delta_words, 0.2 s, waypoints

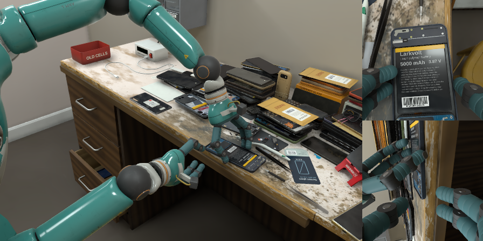R 47 535 700, 61 29 74, -18 96 -22, 31, tips 0 -25 145, 12 23 146, -12 23 146. L 151 540 742, 36 89 -29, -75 8 -66, 67, tips 0 44 146, 12 -37 146, -12 -43 147. Camera 560, 0 52 86, 100 0 0

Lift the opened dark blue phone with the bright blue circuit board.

R right 2 down 10 away 2 tipaway 7 ccw 1 tipright 5 open 1t500500500i500500500m500500500 L left 7 near 6 ccw 6 close 15t500496500i500500500m500507499
